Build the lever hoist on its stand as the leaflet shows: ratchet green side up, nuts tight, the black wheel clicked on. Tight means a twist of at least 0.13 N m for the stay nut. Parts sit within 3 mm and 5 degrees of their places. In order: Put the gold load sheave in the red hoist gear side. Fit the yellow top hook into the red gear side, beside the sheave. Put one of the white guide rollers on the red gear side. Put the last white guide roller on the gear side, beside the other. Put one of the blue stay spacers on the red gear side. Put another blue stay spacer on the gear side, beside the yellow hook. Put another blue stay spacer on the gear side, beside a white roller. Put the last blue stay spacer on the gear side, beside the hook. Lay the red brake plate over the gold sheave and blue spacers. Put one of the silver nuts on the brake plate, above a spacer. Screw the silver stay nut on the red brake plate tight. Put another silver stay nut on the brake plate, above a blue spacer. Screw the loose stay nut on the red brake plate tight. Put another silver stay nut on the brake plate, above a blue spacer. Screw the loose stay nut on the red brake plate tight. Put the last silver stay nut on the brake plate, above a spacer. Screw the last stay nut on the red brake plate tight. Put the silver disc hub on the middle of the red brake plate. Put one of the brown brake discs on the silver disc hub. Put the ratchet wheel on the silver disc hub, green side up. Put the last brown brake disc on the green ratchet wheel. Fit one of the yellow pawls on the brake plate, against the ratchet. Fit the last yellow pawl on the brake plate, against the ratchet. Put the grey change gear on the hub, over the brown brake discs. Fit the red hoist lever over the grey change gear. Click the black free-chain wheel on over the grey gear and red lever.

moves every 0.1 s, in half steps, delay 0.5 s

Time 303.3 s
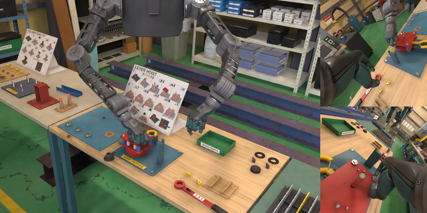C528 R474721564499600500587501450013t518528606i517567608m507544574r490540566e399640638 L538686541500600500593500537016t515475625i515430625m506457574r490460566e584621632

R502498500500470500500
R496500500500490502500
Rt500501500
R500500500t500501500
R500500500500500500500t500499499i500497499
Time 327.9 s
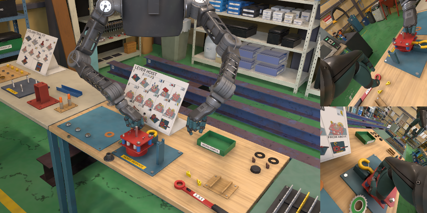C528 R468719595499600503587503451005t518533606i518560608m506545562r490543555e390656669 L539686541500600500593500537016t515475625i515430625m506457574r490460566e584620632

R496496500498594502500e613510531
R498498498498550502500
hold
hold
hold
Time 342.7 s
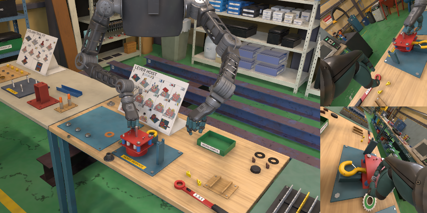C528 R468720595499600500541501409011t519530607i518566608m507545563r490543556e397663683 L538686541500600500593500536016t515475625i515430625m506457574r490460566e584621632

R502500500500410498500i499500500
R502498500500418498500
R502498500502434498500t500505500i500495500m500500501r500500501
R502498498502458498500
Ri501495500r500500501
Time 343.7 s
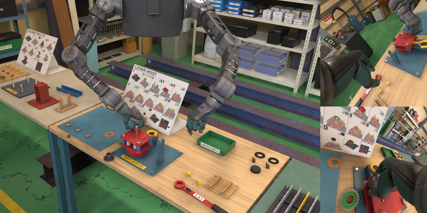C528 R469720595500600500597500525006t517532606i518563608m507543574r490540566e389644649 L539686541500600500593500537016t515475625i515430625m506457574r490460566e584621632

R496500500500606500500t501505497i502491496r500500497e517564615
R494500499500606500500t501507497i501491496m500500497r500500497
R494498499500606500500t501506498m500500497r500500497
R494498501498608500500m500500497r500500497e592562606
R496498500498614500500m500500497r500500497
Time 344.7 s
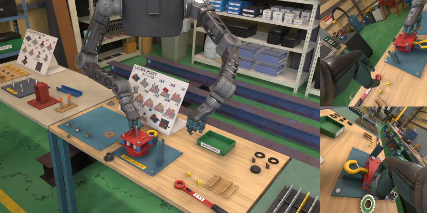C528 R468719595501600500542500409005t519533606i518562608m507544568r490540560e396662684 L538686541500600500593500537016t515475625i515430625m506457574r490460566e584620632

R500502502500504500500t500501500i500499500m500500501r500500501e493500493
R500502500500478500500t500498500i499503500m500500502
R500502500500434502500t500496500i499505500
R500502500500396500500t500495501
R498500498498382500500t500497500e364442427
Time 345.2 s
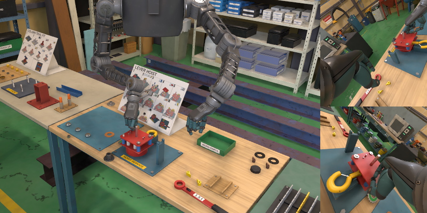C528 R468719596500600500478500403004t519533606i518561608m507544564r490541557e416668692 L538686541500600500593500536016t515475625i515430625m506457574r490460566e584620632

R500498496500386498500t500499500i500501500
R502500498500394498500
R500498498500400498500
R498500498500404498500m500500504r500499504
R500498496502406498500t499499501m500500506r500499506
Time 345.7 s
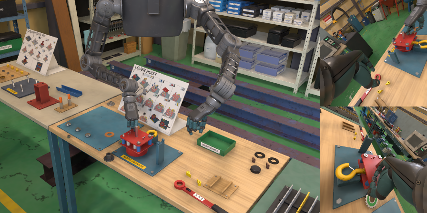C528 R468720596499600501525501403011t518529606i517566608m507544566r490541558e403665687 L538686541500600500593500537016t515475625i515430625m506457574r490460566e584621632

R504498498502408498500
R504498498500412498500m500500503r500500503
R504498500500420498500i500499499
R504498498500438498500t500505500i501494499m499500503r500500503
R502498500502462500500r500500502
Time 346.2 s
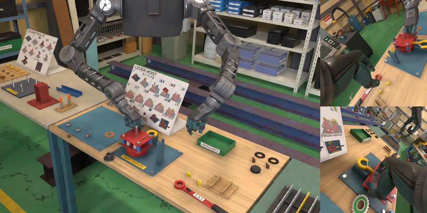C528 R468720595499600500591501458012t518529606i517567608m507543568r490541560e382648664 L538686541500600500593500537016t515475625i515430625m506457574r490460566e584621632

R500500500500482500500i501495500
R498500500500492500500i500501500
Rt500498500i500499500
Rt500499498i500496498m500500499r500500499
Rt500503498i501493497m501500497r500500497
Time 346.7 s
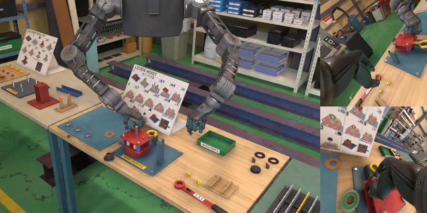C528 R469720595501600500598500522008t517530607i518564608m506543574r490540565e388644649 L538686541500600500593500537016t515475625i515430625m506457574r490460566e584620632

Rt500506497i501492496
R498500500500504502500m500500497r500500497
R496500500500532502500t501505498i502491496m500500497r500500497
R496502500500570500500m500500497
R496500500500592500500m500500497r500500497e456512562
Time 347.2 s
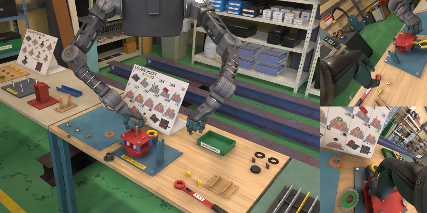C528 R469720595501600500596499527006t517532606i518562608m506543574r490540565e390643648 L539686541500600500593500537016t515475625i515430625m506457574r490460566e584620632

R494500501500594500500t500505498i501491496m500500497
R494502503500592500500m500500497r500501497
R496500502500592498500
R496500502500594498500m500500497r500501498e524554584
R496500502500596500500
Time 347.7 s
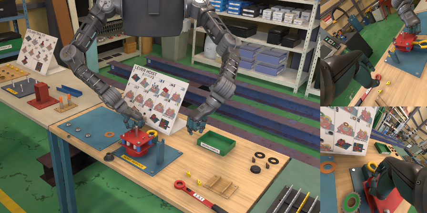C528 R469720595500600500600500497004t518533605i519561608m507543569r490540561e386644651 L539686541500600500593500537016t515475625i515430625m506457574r490460566e584620632

R496500502500606500500
R496500502500616500500m500501499r500501499
R494500503500612500500
R494500503498598502500
R494500503498570502500
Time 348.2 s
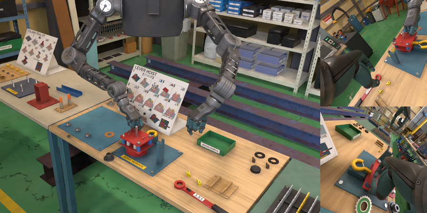C528 R469720595500600501568500427004t518534605i518562608m507543564r490542557e384651668 L538686541500600500593500536016t515475625i515430625m506457574r490460566e584621632

R496500502500540502500t500505499m500501500
R496500502500512502500t500502499i501496498
R496502502500494502500t500499500i500501500m500499500e487496495
R498504500500456500500t500497501i500503500m500499500e440486484
R498504500500412500500t499495501i499505500
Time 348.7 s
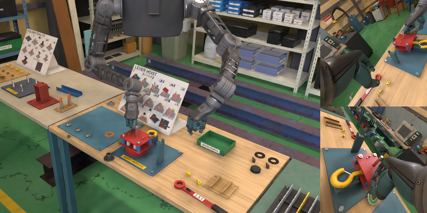C528 R468720596501600500487500401005t518533605i518561608m506544563r490543556e408667688 L539686541500600500593500537016t515475625i515430625m506457574r490460566e584621632

R498502500500388500500i499504500
R500498500498384498500t500498499
R504498498500390498500i500501500
R502498498500398498500
R500498498500406498500m500499505r500499504
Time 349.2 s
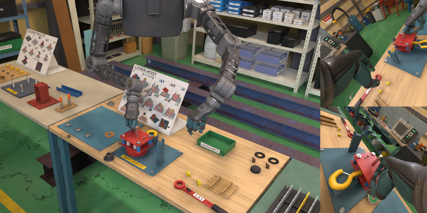C528 R468720596500600501495501400008t519531606i518563608m506544563r490543556e410667688 L539686541500600500593500537016t515475625i515430625m506457574r490460566e584620632

R500500500502408498500t499500501m500499506r500499505
R500500498502410498500m500501507r500499505
R502498496502410498500i500500499m500500506r500499505
R504498500500416498500r500499504
R504498502500424498500t500503500i500499499m500500503r500499504
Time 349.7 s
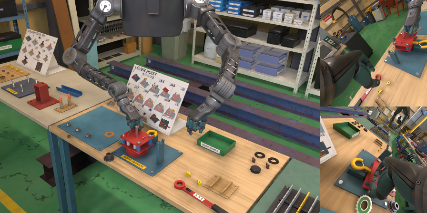C528 R468720595499600500577501436012t518528605i518566608m506544563r490543556e385653670 L538686541500600500593500537016t515475625i515430625m506457574r490460566e584621632

R502498500500446498500t500505500
R502498500502468500500
R500500500502490502500
R500500502500508500500e496494498
R498502500500546500500t500501500e472498525
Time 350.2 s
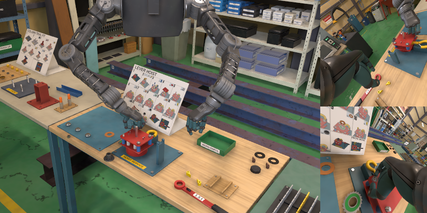C528 R469720595500600499600500506012t517528606i518567608m506543573r490541564e385643652 L538686541500600500593500537016t515475625i515430625m506457574r490460566e584621632

R498502502500584500500t500498500i500499500e466524568
R500500504500604500500t500500499i500496499m500500499r500500499e482558606
R502498504500606498500t501504497i501494498m500500497r500500497e510574624
R498498498500606498500t501507497i501493497e529570618
R496498496500606500500i501494498m500500497r500500497
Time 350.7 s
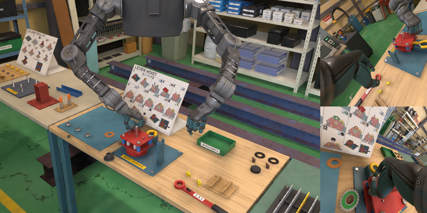C528 R469720595500600500598500521007t517533606i517566607m507544574r490540566e389643647 L539686541500600500593500537016t515475625i515430625m506457574r490460566e584621632

R496498496498606500500i501494498m500500497r500500497
R498498498498610502500m500500497
R496498498498616502500t500506497i501494498m500500497r500500497
R496500500500608502500m500500497e625538566
R496500500500592502500t500507497i501493498m500500497r500501497e578518519
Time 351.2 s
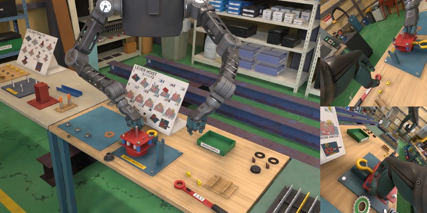C528 R469720596501600501579500439004t518534605i518563606m507544571r490540563e387654670 L539686541500600500593500537016t515475625i515430625m506457574r490460566e584621632

R496500500500564502500e533506489
R496500500498538502500m500501498e510502483
Rt500503498i501497498m500500499
R496502500500496502500t500500499i500501500m500500501r500499501
R496502498500460500500t500498500i500503500
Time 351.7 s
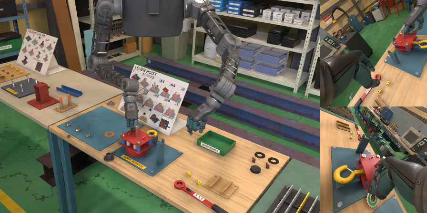C528 R468720596501600501500501400004t518534606i518562607m507544566r490540559e411668693 L539686541500600500593500537016t515475625i515430625m506457574r490460566e584621631

R498502498500416500500t499496502i499504500e394472466
R498502498500388500500t500496502
R500500498500382500500t500498500
R502500500500388498500t500498499m500499504r500500504
R500498500500398498500t499498499m500499505r500500505
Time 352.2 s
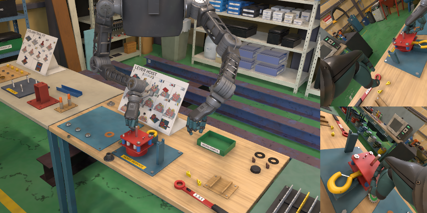C528 R468720596500600500480500402005t519534605i518562607m507544565r490540558e415668691 L539686541500600500593500537016t515475625i515430625m506457574r490460566e584621632

R498498498500406498500m500500506r500500505
R500498498502408498500m500500505r500500504
R502500498502406498500
R502498498500406498500
R504498500500414498500
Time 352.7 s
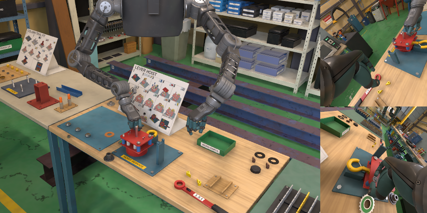C528 R468720596499600500565501424010t518529606i517566607m507543568r490540560e389657676 L538686541500600500593500537016t515475625i515430625m506457574r490460566e584621632

R504498500502424498500t500503500i500500501m500500501r500500501
R504500500502446498500t500505500
R502500500500468500500i500501500
R500500502500486500500
hold
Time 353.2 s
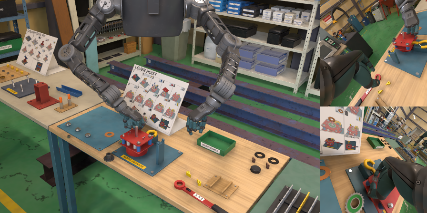C528 R468720595499600500600501493012t517528606i517566607m507543573r490540565e383644655 L538686541500600500593500537016t515475625i515430625m506457574r490460566e584621632

Rt500501500
Rt500497500i500499500
Rt500500499i500496499m500500498r500500499
Rt501504498i501493498m500500497r500500497
R500500500500516500500t501507497i501492497m500500497
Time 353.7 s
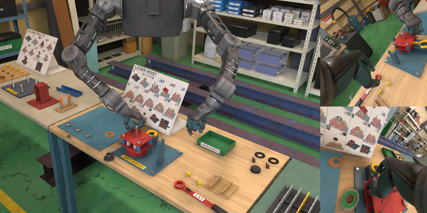C528 R469720595500600500596500527007t517533606i517567608m507543574r490540566e390644648 L538686541500600500593500537016t515475625i515430625m506457574r490460566e584621632

R498500500500556500500t500501501i500496501m500500502r500500501
R498500502500592500500t500499500i500499500m500500502e465528578
R498500502500604500500t500502499i501497499m500501499r500501499e486554606
R498502500500604500500t500505497i501494496m500500497r500500497e504558608
R498500498500602500500t501505498m500500497r500500497
R498500498500604500500t501507498i501492497m500500497r500500497e544556598
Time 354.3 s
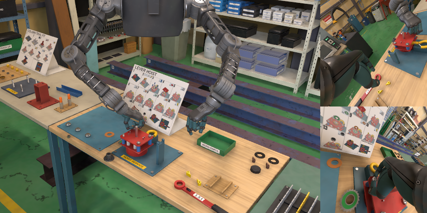C528 R469720595500600500598500519004t518534605i518562607m507543571r490540564e389644648 L538686541500600500593500537016t515475625i515430625m506457574r490460566e584621632

R496498498500606500500t500506498m500500497r500500497
R498498500500612500500m500500497
R496500500498614500500m500500497r500501497
R496500500498606502500e621538563
R496502502500590502500t500507497m500500497r500501498e582520518
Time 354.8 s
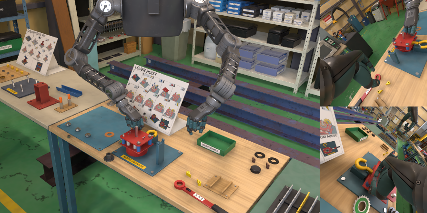C528 R469720595500600501578501437004t518534605i518563607m507543570r490540562e386654670 L539686541500600500593500537016t515475625i515430625m506457574r490460566e584620632

R498502500500560502500e537508490
R498502500500532502500t500506498i501494497m500501499r500501499e511502485
R496502500500508502500t500502499i500498499m500500501
R498502500500490500500t500499500i500501500r500500501
R498504500500448500500t500497500i500503500r500499501
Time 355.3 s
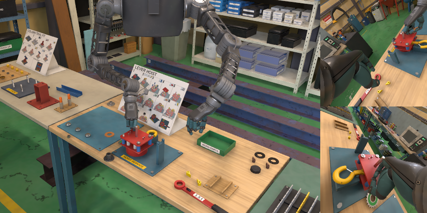C528 R468720596501600500497500400004t518534606i518562608m507543566r490541558e411667692 L539686541500600500593500537016t515475625i515430625m506457574r490460566e583620631

R500504500502404500500t499495502i499505500
R498502498500382500500t500496501e363448431
R502498498500382500500t500498500
R502500500500392498500t500499499m500500504r500499504
R502498500502400498500m500500506r500499506
